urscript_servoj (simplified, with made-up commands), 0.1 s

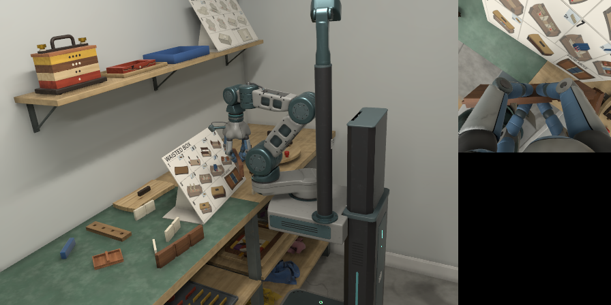R joints -33 33 -48 139 16 85 81, 332 65 203, 7 -3 -100, -12 -99 2, 17, tips 0 -17 155, 17 0 156, 0 19 156, -19 0 156. Torso joints 578. Base. Camera -485 1410 817, 50 -79 -35, -86 -51 -9
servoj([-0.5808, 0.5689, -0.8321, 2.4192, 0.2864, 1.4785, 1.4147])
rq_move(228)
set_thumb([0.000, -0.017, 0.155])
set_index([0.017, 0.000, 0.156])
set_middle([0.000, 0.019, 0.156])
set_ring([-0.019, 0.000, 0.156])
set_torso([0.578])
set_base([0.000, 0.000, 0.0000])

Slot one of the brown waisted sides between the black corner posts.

servoj([-0.3504, 0.6529, -0.8239, 2.4183, 0.1555, 1.4665, 1.3134])
rq_move(252)
set_thumb([0.000, 0.008, 0.139])
set_index([-0.023, 0.001, 0.124])
set_middle([-0.002, -0.023, 0.123])
set_ring([0.023, 0.001, 0.123])
set_base([0.000, 0.000, 0.0001])
